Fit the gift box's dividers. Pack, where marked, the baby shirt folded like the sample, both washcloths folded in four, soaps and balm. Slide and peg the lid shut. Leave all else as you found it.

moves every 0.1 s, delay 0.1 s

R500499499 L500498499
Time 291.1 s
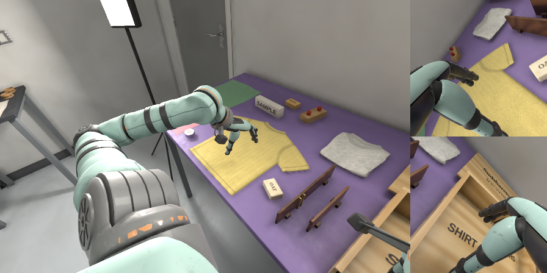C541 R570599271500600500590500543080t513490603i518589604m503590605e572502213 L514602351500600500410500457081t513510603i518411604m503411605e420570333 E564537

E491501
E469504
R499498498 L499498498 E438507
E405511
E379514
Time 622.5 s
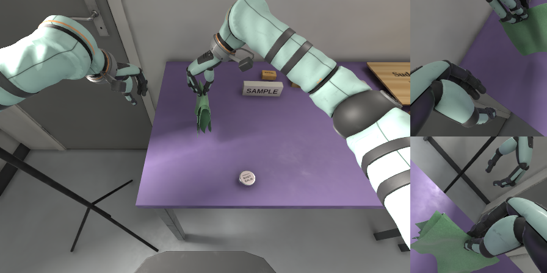C554 R498585349500600500400500500000t513529605i518540605m506542606e571560302 L456583342500600500466500406029t513481605i518440605m503439605e386555281 E500545

R527484497 L499499507501497500500t500512500
R531482497 L499499508501497500500
R534480497 L499499509501497500500
R535481497 L498500509501496500500
R536484497 L498500509502496500500
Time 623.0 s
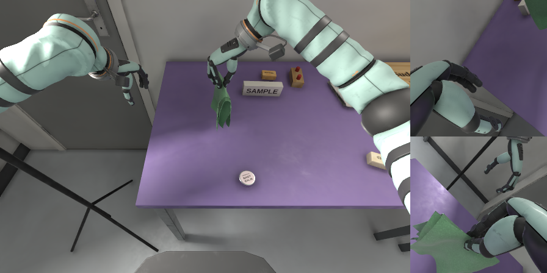C554 R513576348499600500400499501000t513529605i518540605m506542606e584556299 L455584347500600501471501404056t513495605i518427605m503426605e388556283 E500545

R538489498 L498499509502496500500
R539492498 L498499509501496500500
R539495498 L498500509501496500500
R539497498 L498500509501496500500
R538497497 L497500509501496500500
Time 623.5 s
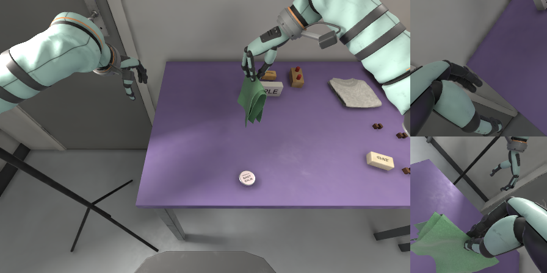C554 R534572348499600500400499501000t513529605i518540605m506542606e597554293 L453584352501600503479503402056t513495605i518427605m503426605e390557285 E500545

R539497497 L497500510502496500500
R539497498 L498499510502497500500
R538497498 L498499509501497500500
R535497498 L498500508501496500500
R531497498 L498500507502497500500
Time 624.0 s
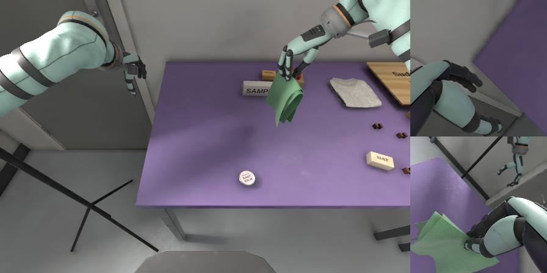C554 R556571347499600500400499501000t513529605i518540605m506542606e607552286 L452585358500600505486505401056t513495605i518427605m503426605e392558287 E500545

R524497498 L498499505501498500500
R516497498 L498498503501498500500
R508498499 L499498501
hold
hold
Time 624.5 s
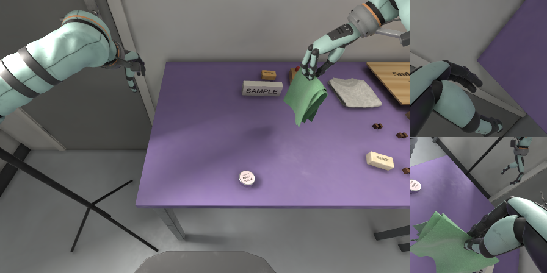C554 R565571346499600500400499501000t513529605i518540605m506542606e609551284 L451585361500600507489507401056t513495605i518427605m503426605e392558287 E500545

hold
hold
hold
R499498498
hold
